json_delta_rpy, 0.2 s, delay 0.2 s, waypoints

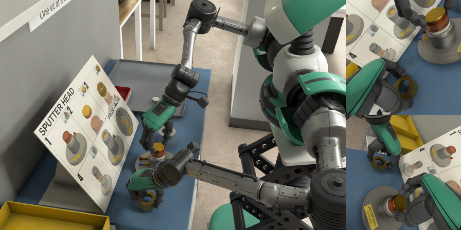R 460 142 950, 1 -1 -100, 76 65 0, 34, tips 15 22 125, 24 71 125, 6 70 125, -10 43 56, -22 42 51. L 480 294 882, 0 1 -100, -85 52 0, 44, tips 15 -18 124, 23 -76 125, 7 -76 125, -10 -43 56, -22 -42 51. Base. Camera 417 956 1643, 0 -81 -58, -100 -3 3

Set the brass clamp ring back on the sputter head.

{"right": {"position": {"x": 0.2, "y": -6.0, "z": 25.9}, "rotation": {"roll": 0.0, "pitch": 0.0, "yaw": -0.4}, "grip": 0.46, "thumb": {"thumb_x": -0.1, "thumb_y": -5.2, "thumb_z": 0.0}, "index": {"index_x": 0.1, "index_y": 6.7, "index_z": 0.0}, "middle": {"middle_x": 0.0, "middle_y": 6.9, "middle_z": 0.0}, "ring": {"ring_x": 0.0, "ring_y": -2.0, "ring_z": 4.0}, "little": {"little_x": 1.0, "little_y": -2.0, "little_z": 2.0}}, "left": {"position": {"x": 0.6, "y": 0.0, "z": 12.4}, "rotation": {"roll": 0.1, "pitch": -0.2, "yaw": 0.1}, "grip": 0.30, "thumb": {"thumb_x": 2.0, "thumb_y": -29.0, "thumb_z": -8.1}, "index": {"index_x": -1.9, "index_y": 15.1, "index_z": -3.0}, "middle": {"middle_x": 0.0, "middle_y": 12.9, "middle_z": -3.6}, "ring": {"ring_x": -0.3, "ring_y": 0.6, "ring_z": 0.0}, "little": {"little_x": 0.6, "little_y": 0.4, "little_z": 0.4}}, "base": {"forward": 0.1, "left": 0.2, "turn_left": 0.0}}
